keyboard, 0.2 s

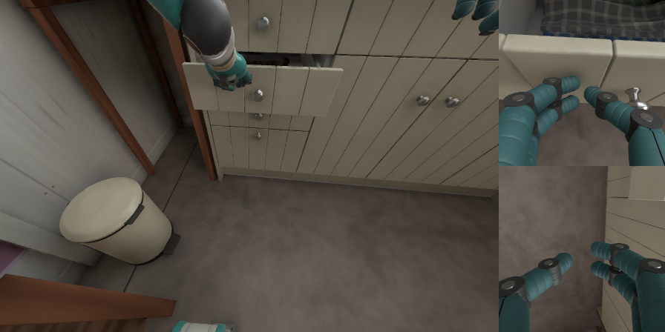R 266 23 253, 3 97 23, 9 -23 97, 18, tips 0 -18 145, 12 17 146, -12 17 147. L -42 201 489, 9 66 75, 99 0 -12, 4, tips 0 11 145, 12 -10 147, -12 -10 147. Base. Head 7 49. Camera 893, 0 75 66, 100 0 0

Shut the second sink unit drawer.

R> x1 L> d2 w21 i1
